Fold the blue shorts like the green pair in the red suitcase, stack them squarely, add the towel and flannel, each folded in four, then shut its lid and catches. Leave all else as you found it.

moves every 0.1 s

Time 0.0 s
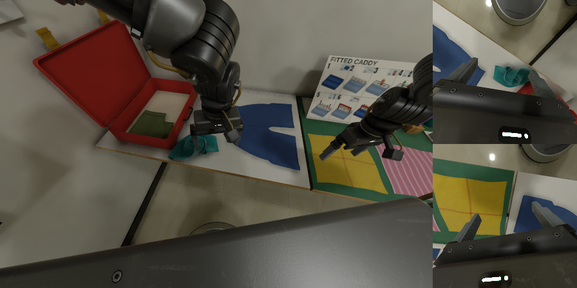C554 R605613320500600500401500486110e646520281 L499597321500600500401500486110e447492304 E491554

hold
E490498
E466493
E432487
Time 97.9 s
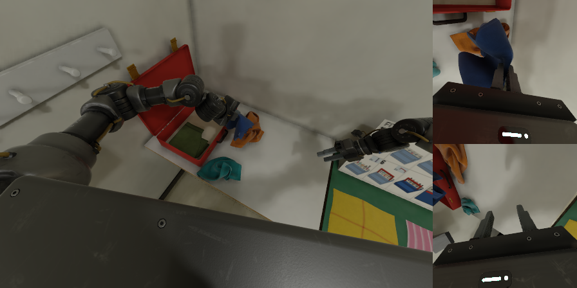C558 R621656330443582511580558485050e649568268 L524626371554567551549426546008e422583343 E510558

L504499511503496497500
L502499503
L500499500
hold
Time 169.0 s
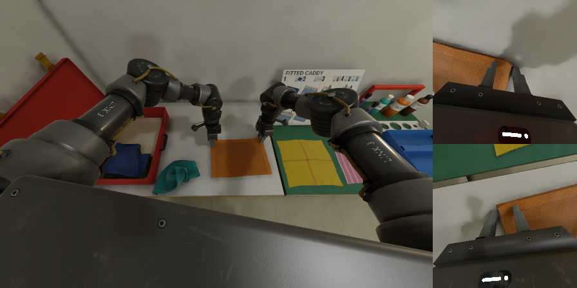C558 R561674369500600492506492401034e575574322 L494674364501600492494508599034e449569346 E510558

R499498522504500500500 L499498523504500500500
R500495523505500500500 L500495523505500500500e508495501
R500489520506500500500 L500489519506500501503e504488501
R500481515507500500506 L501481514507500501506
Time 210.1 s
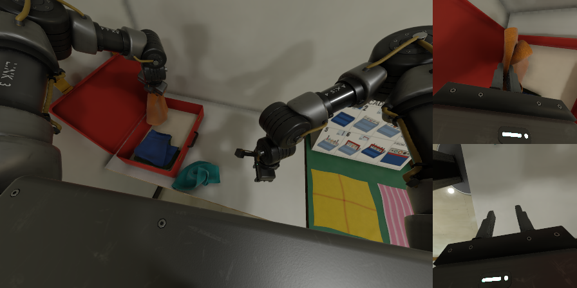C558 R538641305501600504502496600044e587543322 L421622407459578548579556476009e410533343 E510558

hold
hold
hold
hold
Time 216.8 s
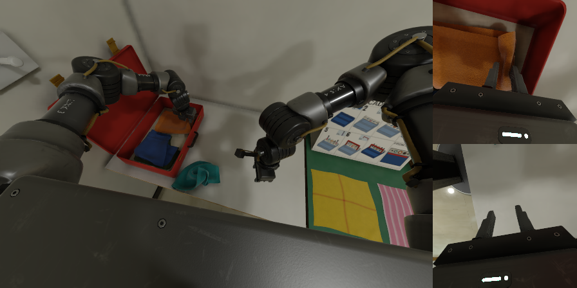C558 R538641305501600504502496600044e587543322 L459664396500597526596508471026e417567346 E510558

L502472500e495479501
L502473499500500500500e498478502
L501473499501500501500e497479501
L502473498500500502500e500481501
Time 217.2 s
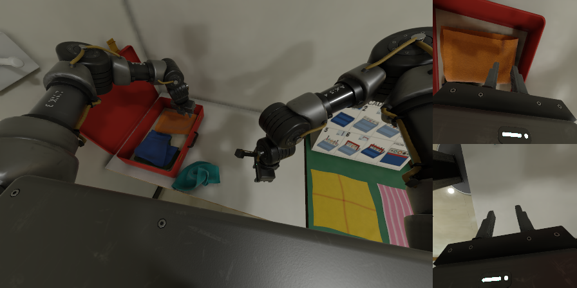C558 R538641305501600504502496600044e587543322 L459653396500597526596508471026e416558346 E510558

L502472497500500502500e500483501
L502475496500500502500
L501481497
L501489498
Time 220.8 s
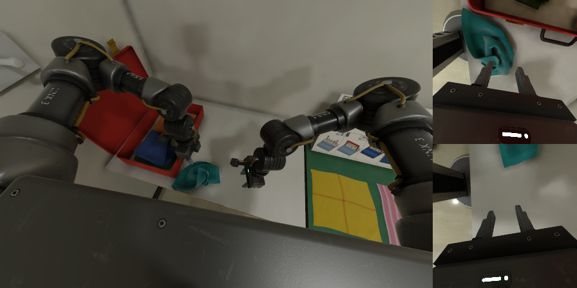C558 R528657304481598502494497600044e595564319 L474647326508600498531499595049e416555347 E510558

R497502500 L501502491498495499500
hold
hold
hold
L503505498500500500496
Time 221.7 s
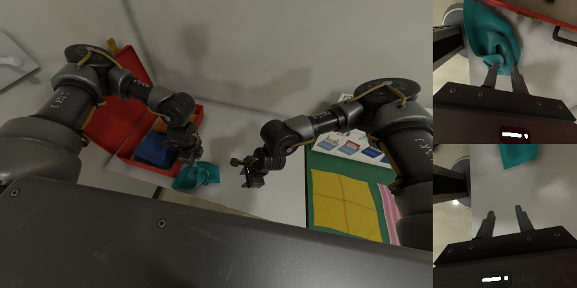C558 R527657304480598502494496600044e596565319 L477652323509600497528500596029e420561347 E510558

L507523494500500499500
L504519496
L502514497
hold
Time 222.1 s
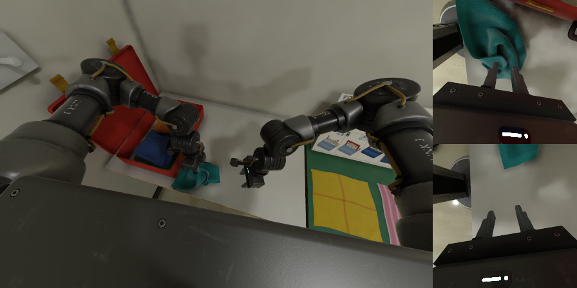C558 R527657304480598502494496600044e595565319 L479660321510599497528500596028e422569346 E510558

L501502499
hold
hold
hold
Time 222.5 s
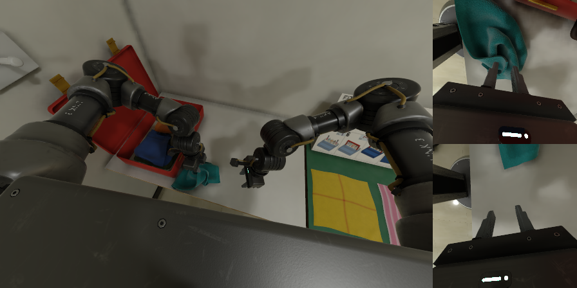C558 R527657304480598502494496600044e595565319 L480661321510599497528500596028e422569346 E510558

L500502500500500500497
L500505500
L500508499
L500510499500500500497
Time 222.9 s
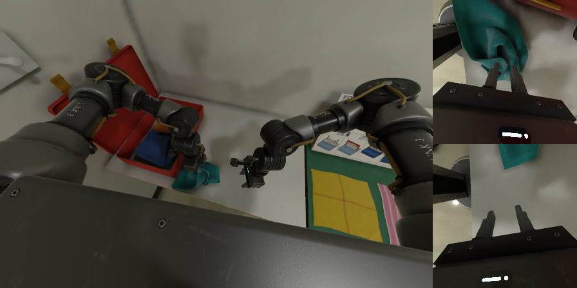C558 R527657304480598502494496600044e595565319 L480664321510599497528500596023e422571346 E510558

L500511499
L500511499
L500508499
L500505500
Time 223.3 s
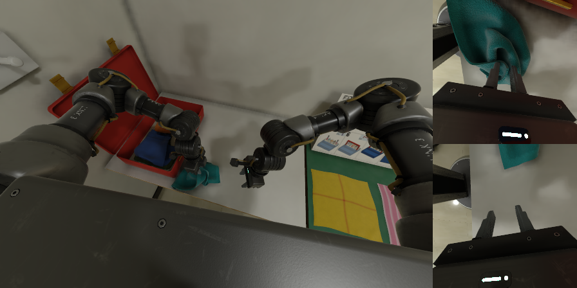C558 R527657304480598502494496600044e596565319 L480667320510599497528500596023e422574345 E510558

L500503500
hold
L500500499500500500497
L500500500500500500509
L500500500
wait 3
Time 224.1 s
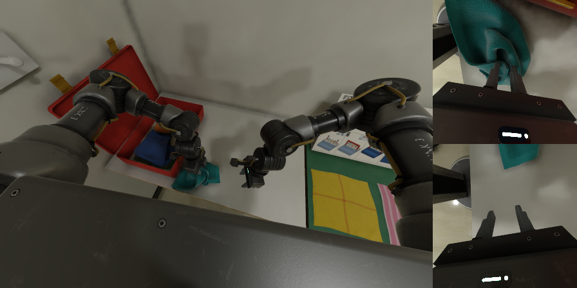C558 R527657304480598502494496600044e595565319 L480668320510599497528500596022e422575345 E510558

hold
hold
L500500500500500500492
hold
hold
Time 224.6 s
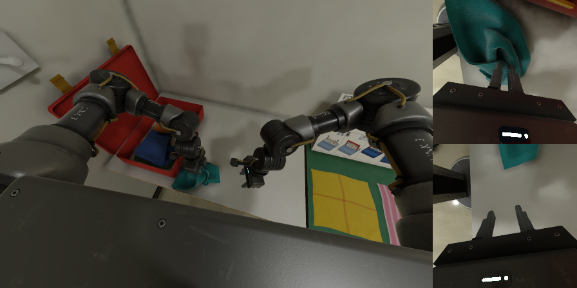C558 R527657304480598502494496600044e595565319 L480668320510599497528500596014e422575345 E510558

hold
L500500499500500500494
hold
L500499500500500500503
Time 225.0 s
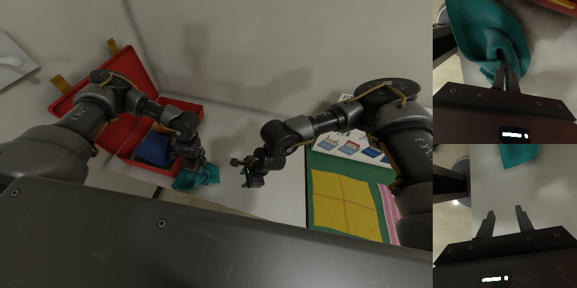C558 R527657304480598502494496600044e596565319 L480668320510599497528500596006e422575345 E510558

hold
L500500500500500500495
hold
hold
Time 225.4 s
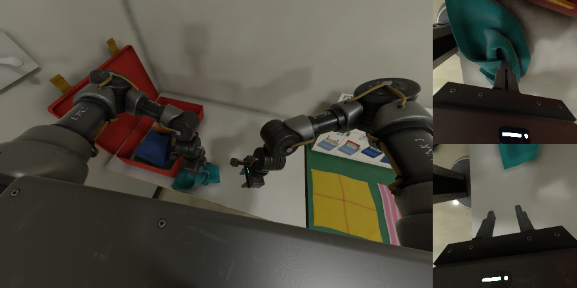C558 R527657304480598502494496600044e596565319 L480668320510599497528500596003e422575345 E510558

hold
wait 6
L499497501
L498494503
L497490505
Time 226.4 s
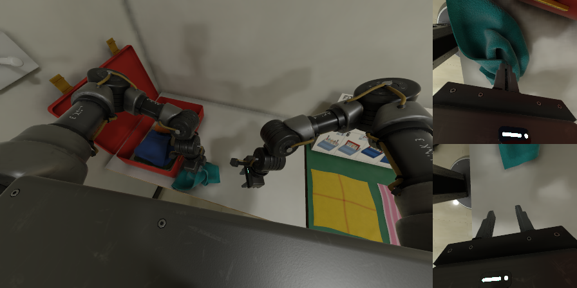C558 R527657304480598502494496600044e595565319 L479667321510599497528500596003e421574345 E510558

L496488505
L496487506e496486502
L496488506e495486502
L496490505
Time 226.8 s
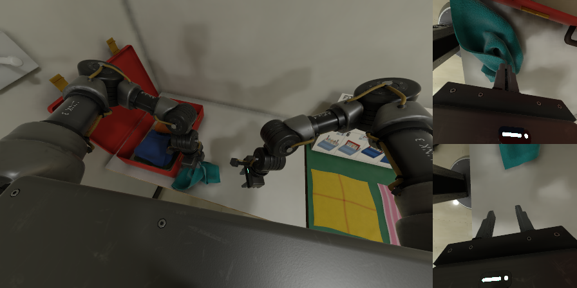C558 R527657304480598502495496600044e596565319 L478662323510599497528500596003e419569346 E510558

L497493504
hold
hold
L500499500
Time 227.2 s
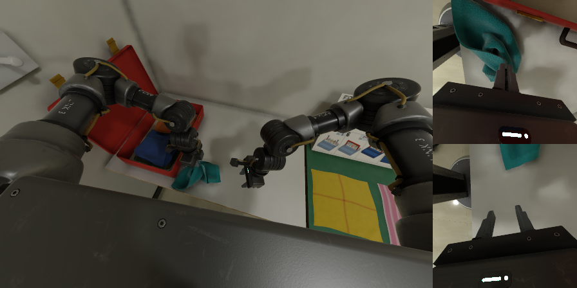C558 R527657304480598502494496600044e596565319 L477660324510599497528500596003e418567346 E510558

hold
hold
hold
R495501501500500501500 L500500500499500499500
R489503503500500501496 L499500501499500498500
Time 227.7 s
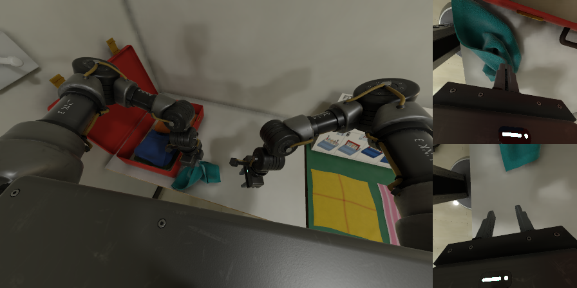C558 R526657305479598502495496600044e595565319 L477660324511599496528500596003e417567346 E510558

R482505505499500502500 L497499502499500496500
R477507507499500502493 L496499503499500494500
R475508507499500503500 L496499502498500494500
R475509506 L497499502498500494500
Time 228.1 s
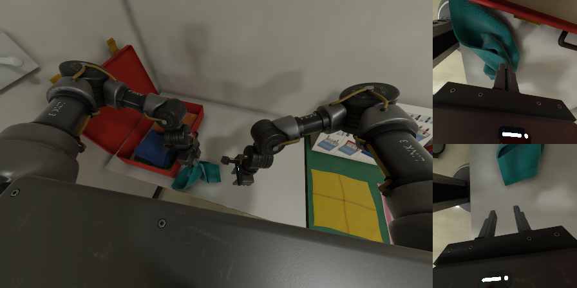C558 R517660307476597501494498600037e590569320 L476660325518598495528500596003e410568344 E510558

R477510506500499502500 L498498502499500495500
R478511506501499502500 L498498501499500495500
R479511507502500502500 L498498501499500495500
R478512506 L498499501498500496500
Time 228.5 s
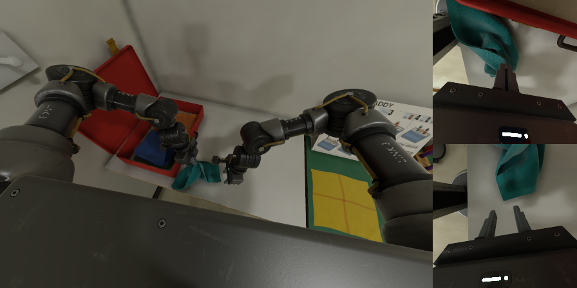C558 R509664310474597502494497600037e583574321 L475659326524597493528500596003e402569341 E510558

R479514506502500501500 L498499501498500496500
R480514505503500501500 L498499501499500496500
R485512504502500501500
R489508503501500501500 L500499500499500498500
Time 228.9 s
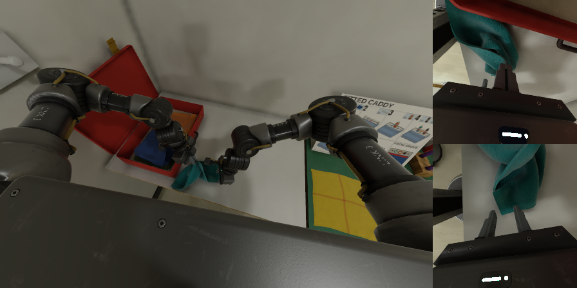C558 R501670312473596504494494600037e576579321 L474659326529595492528500596003e398570339 E510558

R494505501
hold
R500500500
hold
hold
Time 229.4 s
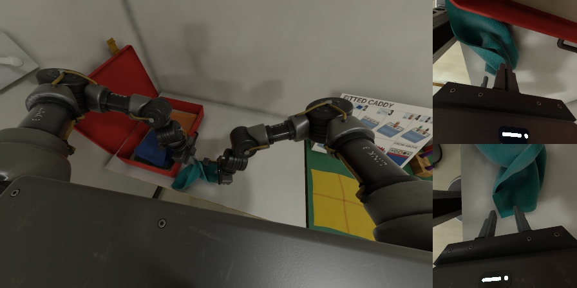C558 R500671312472596505494494600037e575580320 L474659326530595491528500596003e397570339 E510558

R501502500501498500500
R501505500501496500500
R501508500500494500500
R501509500500493500500
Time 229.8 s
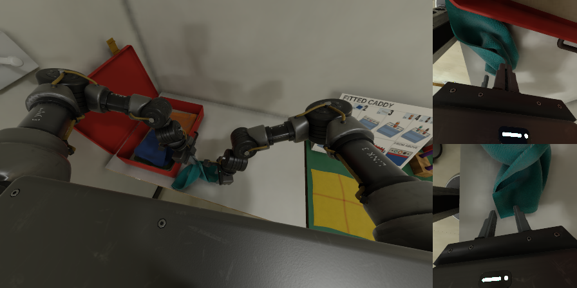C558 R500673312472596503488493599037e575581320 L474659326530595491528500596003e397570339 E510558

R501510499500494500500
R501511499
R500509499
R500506500
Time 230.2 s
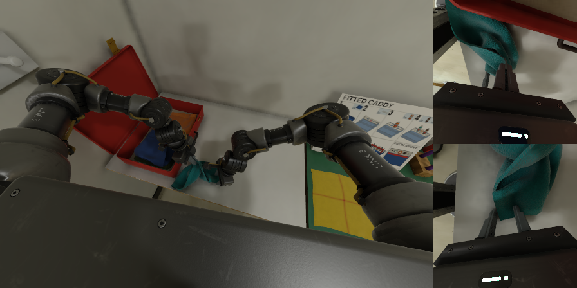C558 R500677312472596502484493598037e575583319 L474659326530595491528500596003e397570339 E510558

R500502500500499500497
R500501500500500500509
R500501500500500500500
hold
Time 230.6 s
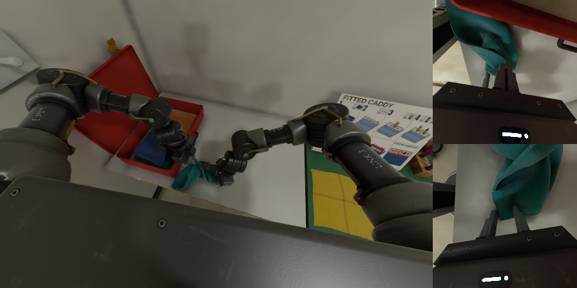C558 R500677312472596502483493598036e575584319 L474659326530595491528500596003e397570339 E510558

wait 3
R500501501500500500494
R500501502500500500490
R500502503
R500502504500500500490
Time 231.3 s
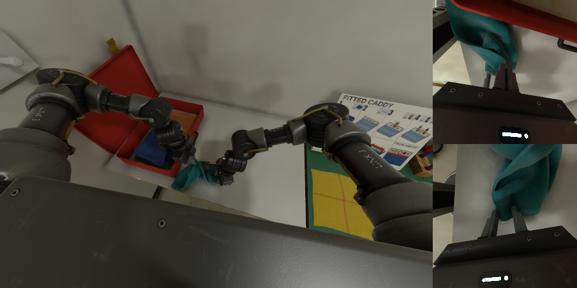C558 R500677313472596502483493598026e575584319 L474659326530595491528500596003e397570339 E510558

R500501503500500500494
R500501503500500500490
R500501503
R500502502499500500493
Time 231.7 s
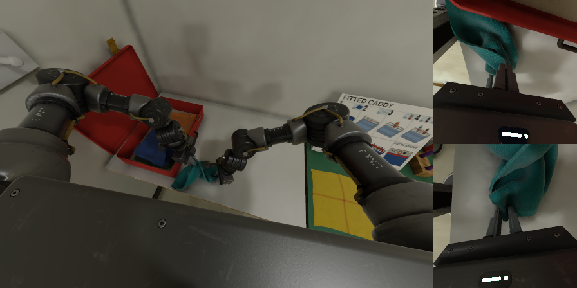C558 R500677314472596502483493598016e575583319 L474659326530595491528500596003e397570339 E510558

R500502503
R500502502500500500497
R500502503
R500502503
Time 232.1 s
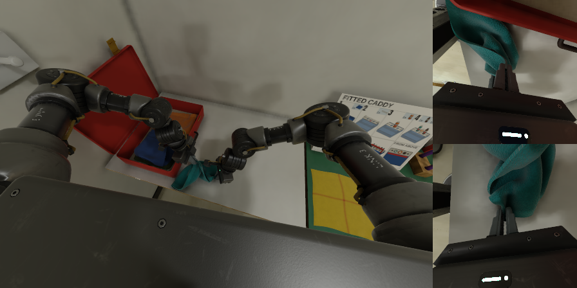C558 R500677315472596502483493598007e575583320 L474659326530595491528500596003e397570339 E510558

R499502504
hold
R500502502
hold
hold
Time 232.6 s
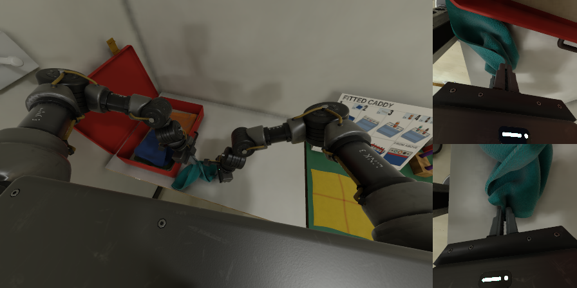C558 R499677316472596502483493598007e575583320 L474659326530595491528500596003e397570339 E510558

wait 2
R505496501500502499500 L502497501501500502500
R511490502501504499500 L504494502502500503500
R517482503502506498500e512482504 L508490502503500505500
R520476502503507498500 L510488502503500506500
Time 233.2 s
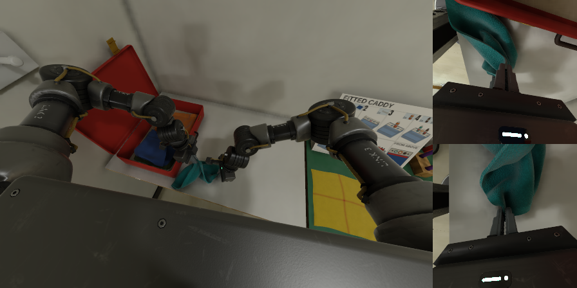C558 R503673316473596505488492599006e578580320 L476657327526596493528499596003e402568341 E510558

R522472503504508498500 L510486503504500506500
R522472504503508498500 L509485505504500506500
R521472505502507498500 L510484506504500505500
R520472506502506498500 L510483507503500504500
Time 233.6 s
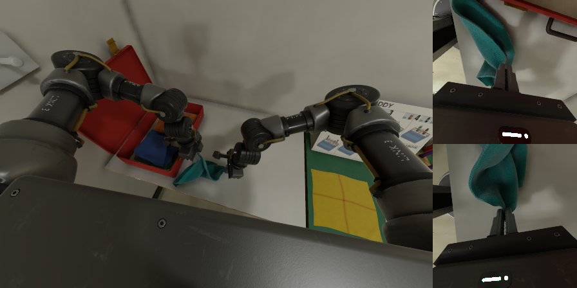C558 R512662318477597512498488599006e583570321 L480651329519598499528496596003e412561345 E510558

R520473507501506498500 L510482508503500503500
R520472507501506497500 L511481509504500503500
R521472508500507497500 L511480510504500502500e520477505
R520472508500507497500 L511480511504499502500
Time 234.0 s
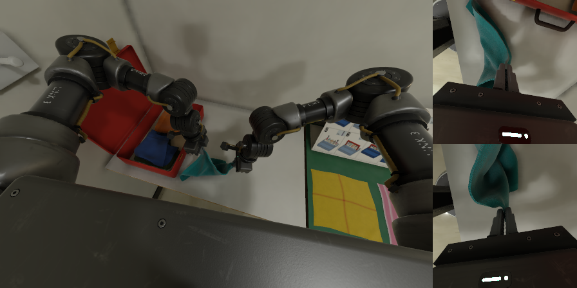C558 R520650321481597515506486599006e589559322 L484643332515599503528493596003e420554347 E510558

R520472509500506498500 L511479512504499502500
R519472510501506498500 L512479512504500502500
R519473511501506498500e510471496 L512478513504500502500
R518473511501506497500e510470495 L512478514504500502500e518473499
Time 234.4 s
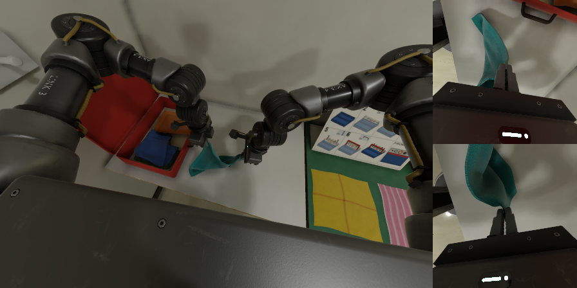C558 R528639325485597517515485598006e594548320 L489634337512599509528488595003e427545348 E510558

R517473512501505497500e509472494 L512479514505500501500e519468497
R517473513502504497500e510474493 L512479514505500501500
R517472514502503497500e511473492 L512477515504500501500
R517473515503503497500 L513477516504499501500
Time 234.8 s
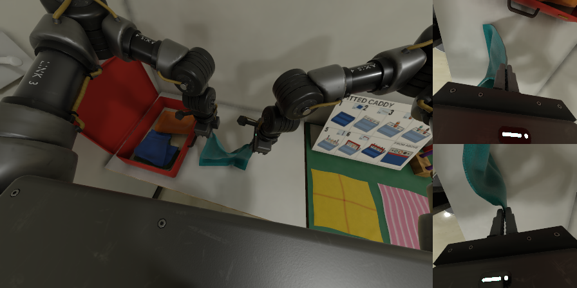C558 R535627330490597520520482596006e598536317 L494625343510598514528483594003e433533347 E510558

R516474517503504497500 L513478517504499501500
R516474517503504498500 L513478517505500500500
R515474518502503498500 L514477517505500500500e512480495
R516474519503503497500 L514476518505499500500e514473492
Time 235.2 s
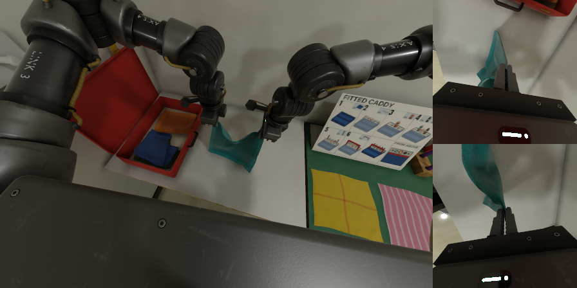C558 R541618336494597524524478595006e602528313 L499617349509598519528479594003e438526345 E510558

R515474520503503497500 L514476519504499501500e515472491
R515475520503503497500e502477490 L513477519504500501500e514479492
R511480517502503498500e499475491 L511482515504500500500e510487494
R508486512502502498500e498481493 L508487511503500500500
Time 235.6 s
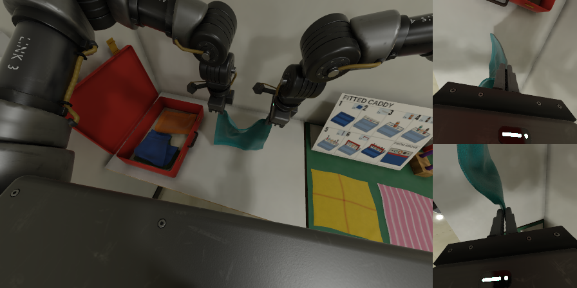C558 R547608344499596528526474593006e602519310 L504608357508597525527474593003e443518342 E510558

R503492506501501499500e499491497 L503493506
Re500497499
L500500500
hold
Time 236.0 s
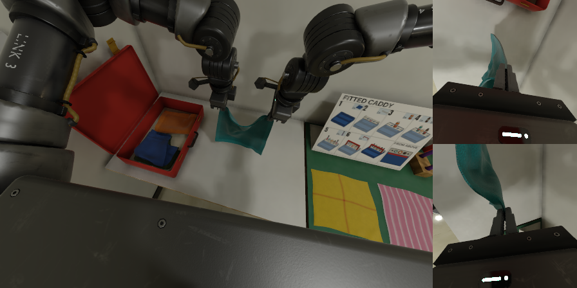C558 R549606346500596529527472592006e602517309 L506606359508596526527472592003e444517341 E510558

R500500500
hold
hold
hold
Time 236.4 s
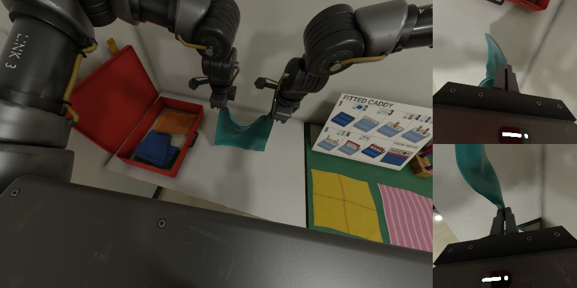C558 R549606346500596529527472592006e602517309 L506606359508596526527472592003e444517341 E510558

hold
hold
hold
hold
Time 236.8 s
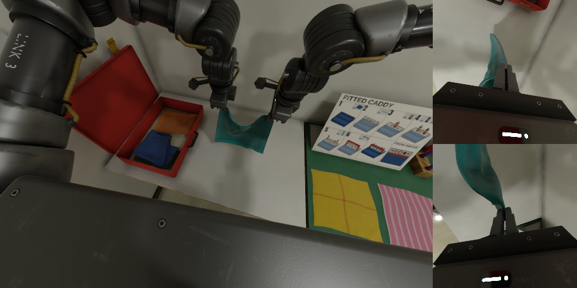C558 R549606346500596529527472592006e602517309 L506606359508596526527472592003e444517341 E510558

hold
hold
hold
hold
